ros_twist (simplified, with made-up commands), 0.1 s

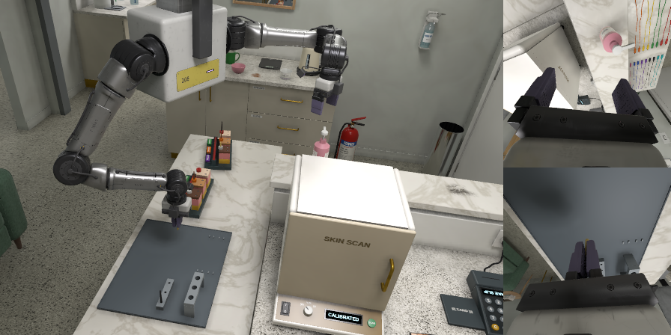R 201 -229 143, 0 -2 -100, 87 50 -1, 4. L 485 209 560, 0 0 -100, 0 100 0, 94. Base. Camera 1034 -961 1134, -48 68 -56, 78 62 7

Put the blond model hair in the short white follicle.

right_twist: {linear: {x: -0.141, y: 0.186, z: 0.040}, angular: {x: 0.03, y: 0.04, z: 0.02}}
right_gripper: {position: 0.000}
left_twist: {linear: {x: 0.000, y: 0.000, z: 0.000}, angular: {x: 0.00, y: 0.00, z: 0.00}}
left_gripper: {position: 0.094}
cmd_vel: {linear: {x: 0.000, y: 0.000}, angular: {z: 0.00}}
